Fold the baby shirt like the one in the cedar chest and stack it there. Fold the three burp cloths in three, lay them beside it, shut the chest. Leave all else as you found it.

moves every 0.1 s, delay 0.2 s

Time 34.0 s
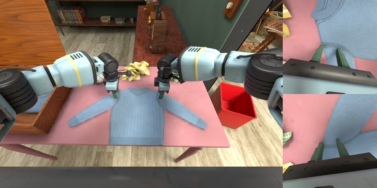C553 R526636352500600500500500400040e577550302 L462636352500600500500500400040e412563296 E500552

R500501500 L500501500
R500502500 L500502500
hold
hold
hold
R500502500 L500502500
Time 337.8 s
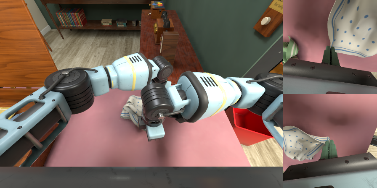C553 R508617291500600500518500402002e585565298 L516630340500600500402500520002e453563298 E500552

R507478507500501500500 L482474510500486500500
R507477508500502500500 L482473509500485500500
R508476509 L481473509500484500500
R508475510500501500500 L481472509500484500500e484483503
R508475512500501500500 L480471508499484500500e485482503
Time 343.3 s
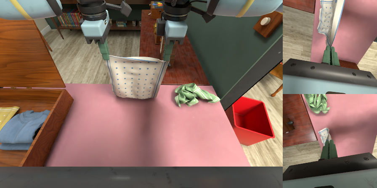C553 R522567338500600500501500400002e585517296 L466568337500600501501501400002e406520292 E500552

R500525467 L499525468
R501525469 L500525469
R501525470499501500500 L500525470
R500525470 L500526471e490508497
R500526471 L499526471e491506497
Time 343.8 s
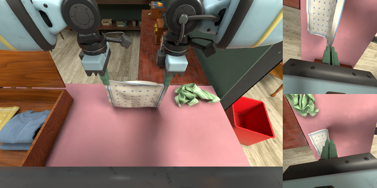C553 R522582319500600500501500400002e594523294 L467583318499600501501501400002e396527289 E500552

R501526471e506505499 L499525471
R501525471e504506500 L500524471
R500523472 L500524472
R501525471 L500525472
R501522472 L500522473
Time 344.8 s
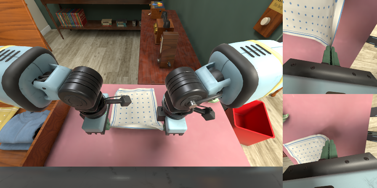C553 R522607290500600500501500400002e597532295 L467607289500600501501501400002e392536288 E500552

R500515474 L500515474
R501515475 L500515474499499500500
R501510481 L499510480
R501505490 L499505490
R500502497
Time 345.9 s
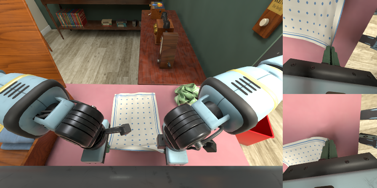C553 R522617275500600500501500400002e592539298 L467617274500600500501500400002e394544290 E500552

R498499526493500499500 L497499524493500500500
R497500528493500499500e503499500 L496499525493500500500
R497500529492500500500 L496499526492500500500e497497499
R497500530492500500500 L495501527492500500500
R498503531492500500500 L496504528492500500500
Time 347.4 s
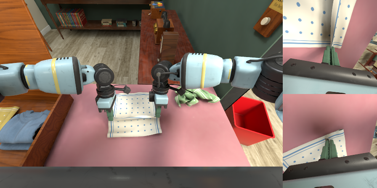C553 R519630316500592460501460408002e581554301 L463630310501592460501460408002e401554293 E500552

R501505503 L500505502
hold
hold
R500499501506500499517 L500498501506500500516
R500497502512500499536 L500496503512500500535
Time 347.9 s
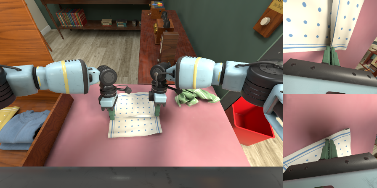C553 R519633318500591458501458409002e579556301 L463633312500591458501458409002e404556294 E500552

R500495502514500500500 L500495504514500500500
R500496502514500500530 L500496504514500500533
R500497503514500500500 L500497504514500500500
R499497503515500500500 L500497504514500500500
R500496503515500500500 L500496504515500500500
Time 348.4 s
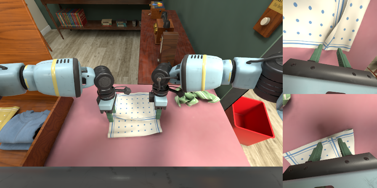C553 R519631319501598479501479402050e584551301 L463631314500598479501479402050e399552293 E500552

R500496502513500500500 L500496504514500500500
R500498501508500500500e503491499 L500498502508500500500
hold
hold
hold
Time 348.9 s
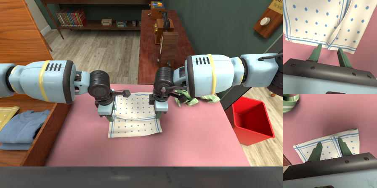C553 R519630321500600501501501400050e587546300 L463630315500600500501500400050e395549291 E500552

R500494508500500500488 L500493509500500500488
R499488517 L499487518
R499487523 L499487523e505491503
R499491525 L499492524e507493504
R498495527500499500500 L499496526
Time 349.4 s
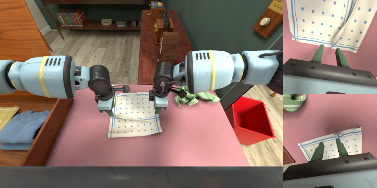C553 R519627325500600500501500400038e586545300 L462627320500600500501500400038e396548291 E500552

R498499528 L499499528500499500500
R498502529500499500500 L499501529
R498503529 L499503529501499500500
R498505528500499500500 L499505528501499500500
R498507527501498500500 L498507527500499500500
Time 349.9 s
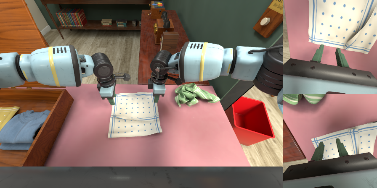C553 R518625342500600499502499400038e579547302 L461625337500600500502500400038e402548294 E500552

R498510525 L498509526500499500500e515506506
R498511523 L499511523e515506505
R499507514 L500507514501499500500
hold
R500500500 L500500500
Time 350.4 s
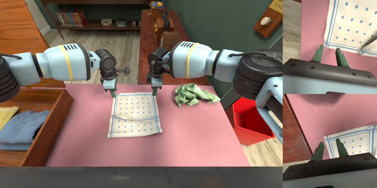C553 R517630353500600500504500400038e571552303 L461630348500600500504500400038e408551297 E500552

hold
hold
hold
R495495489500500500462
R490490478
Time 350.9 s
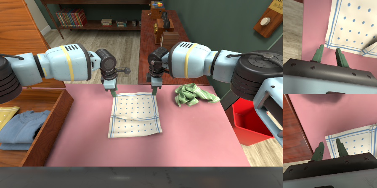C553 R517630354500600500504500400038e570552303 L461630349500600500504500400038e409551297 E500552

R488488472
R488490470
R487492469e504488500
R486494468e502489500
R485496465e500492500
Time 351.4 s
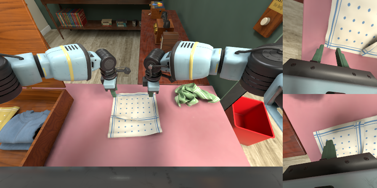C553 R511625341500600501504501400000e574548303 L461630349500600500504500400038e409551297 E500552

R484498463e499494500
R483500461
R482503458
R483505460499499500500
R486507465
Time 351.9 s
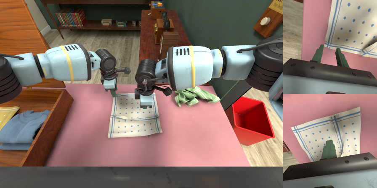C553 R503624322500600501504501400000e573543303 L461630349500600500504500400038e409551297 E500552

R491509476
R495513485
R498521492
R501527497
R507519504
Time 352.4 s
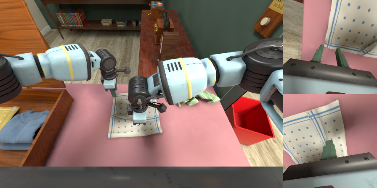C553 R497629307500600500505500400000e569545303 L461630349500600500504500400038e409551297 E500552

R512508508
R515501512
R517500513e512496499
R518500514
R518500514
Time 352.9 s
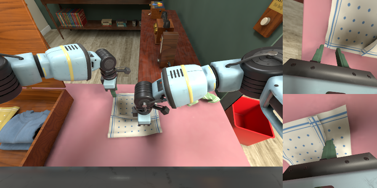C553 R502636311500600500505500400000e572550303 L461630349500600500504500400038e409551297 E500552

R519500515
R519500516
R517500517
R515500519
R512499520
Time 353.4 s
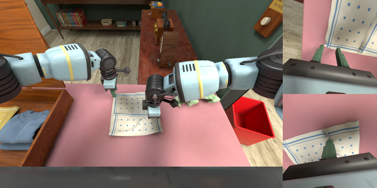C553 R513636320500600500505500400000e581549301 L461630349500600500504500400038e409551297 E500552

R510498521
R507495519
R504491516
R501486513
R499483513500501500538
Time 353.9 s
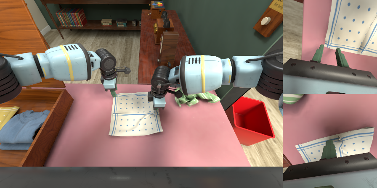C553 R518634329500600500505500400000e583549301 L461630349500600500504500400038e409551297 E500552

R499485520
R498489527501500500500
R498494533e483501504
R498499534e479503504
R499505533
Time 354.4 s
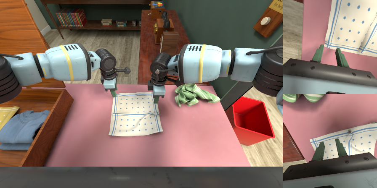C553 R517627340500600500504500400038e580546302 L461630349500600500504500400038e409551297 E500552

R499510529
R499508517
hold
hold
hold
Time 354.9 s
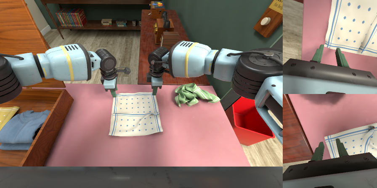C553 R517630354500600500504500400038e570551303 L461630349500600500504500400038e409551297 E500552

R500504501 L500503501
R500508502 L500507502
R500510502 L500510503
R500510503 L499511503
R500511502 L499511502
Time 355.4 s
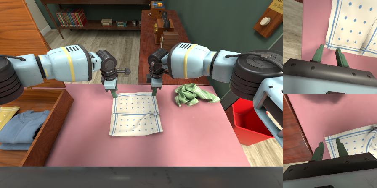C553 R517632354500600500504500400038e569552303 L461632349500600500504500400038e410552297 E500552

R500511501 L499510501
R500509500 L500510500
R500508500500500500495 L500509500500500500495
R500505499 L500505499
R500503498500500500495 L500503498500500500494
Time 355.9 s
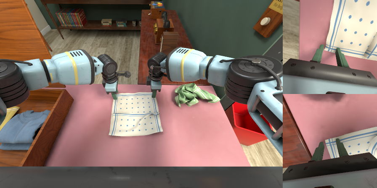C553 R517637355500600500504500400033e567556303 L460637350500600500504500400033e411556297 E500552

R500503497 L500503497
R500503497500500500493 L500503497500500500495
R500503496 L500503496
R500503497500500500496 L500503497500500500495
R500503497 L499503497
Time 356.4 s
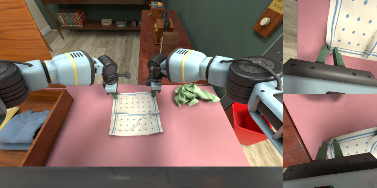C553 R517637354500600500504500400021e568556303 L461638349500600500504500400022e411556297 E500552

R501503497500500500494 L499503497500500500494
R501503497 L499502497
R501503498500500500497 L499502498500500500497
R500502498
R501502499500500500495 L500501499500500500495
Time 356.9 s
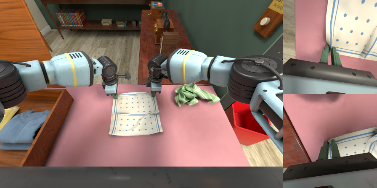C553 R517637353500600500504500400006e569555303 L461638348500600500504500400005e410556297 E500552

R501502498 L500501498
hold
hold
hold
R501494495 L500494496
R501486491501500500500 L500486492501500500500e491487498
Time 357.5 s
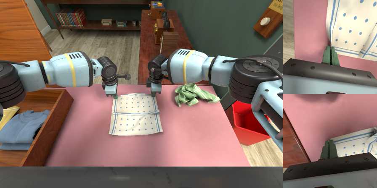C553 R517637352500600500504500400003e570555303 L461637347500600501504501400002e409556297 E500552

R501480488503500500500 L500479488503500500500
R501479482504500500500 L500478483504500500500
R501478477506500500500 L500479477505500500500
R502478472507500500500 L501479473507500500500
R502480466507500500500 L501480468508500500500
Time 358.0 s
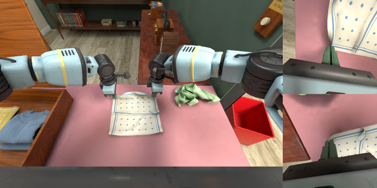C553 R517629345500600506505506400003e579546302 L461629341500600506504506400002e401548294 E500552

R502482461508500500500e518476494 L501482463509500500500e480484489
R503486456510500499500 L501486458510500500500
R503490454511500499500 L501490455510500500500
R502496453511501500500 L501496454510500500500
R503500454510501500500 L501501456511500500500
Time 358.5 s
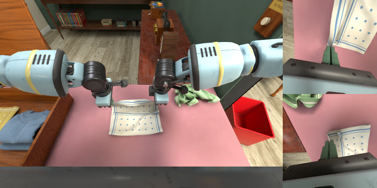C553 R519619325500597523505523403003e589535299 L462619321500597523504523403002e391541288 E500552

R503505460510500500500 L502507461510500500500e502509501
R502510468509500500500 L502511470509500500500e506512504
R501514482506500500500 L501514483506500500500
R501517494503500499500 L501516494503500500500
R501518500 L501518500
